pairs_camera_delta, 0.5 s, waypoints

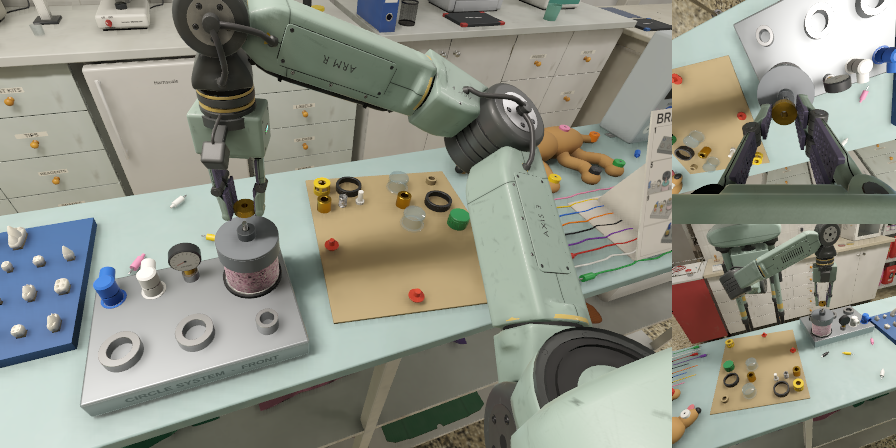R -132 -32 529, -5 72 69, -100 -6 -1, 30. Base. Camera 558, 5 -72 -69

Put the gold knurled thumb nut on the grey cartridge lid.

position x=-3 y=+6 z=+4 rotation rx=-0.4 ry=-0.6 rz=-0.3 grip=-6 | base forward=+0 left=+0 turn_left=+0.0
